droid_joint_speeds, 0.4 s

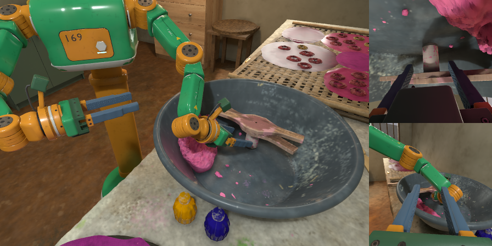R joints 67 13 -70 50 -28 73 -95, 388 106 264, -29 96 -4, 96 29 2, 40. L joints 65 31 -91 51 41 -106 -44, 367 404 76, -28 78 -56, -94 -35 -1, 68. Torso joints 738. Camera 825 144 537, -76 15 -63, 21 98 -2

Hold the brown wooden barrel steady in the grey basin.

[0.00, 0.00, 0.00, 0.00, 0.00, 0.00, 0.00, 0.50, 0.07, -0.10, 0.03, 0.03, 0.01, -0.15, 0.01, 0.16, 0.000]
